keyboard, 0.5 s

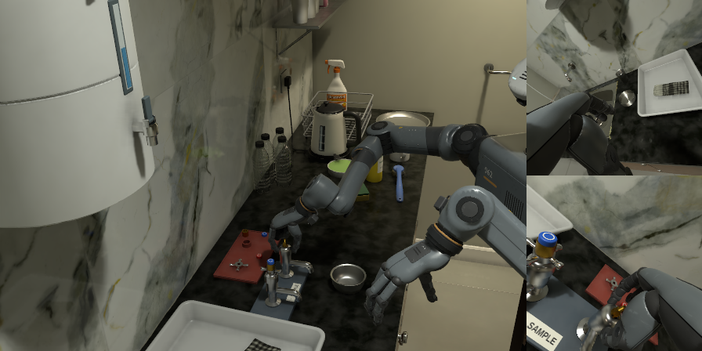R 14 925 1335, 0 100 0, -95 0 30, 20, tips 16 21 123, 26 69 125, 6 45 63, -14 43 56. L 220 687 801, 0 100 0, 98 0 19, 96, tips 17 13 122, 29 -106 123, 6 -107 125, -18 -107 121. Base. Camera 1895, -2 46 89, 100 5 0

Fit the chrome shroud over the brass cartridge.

R> x15
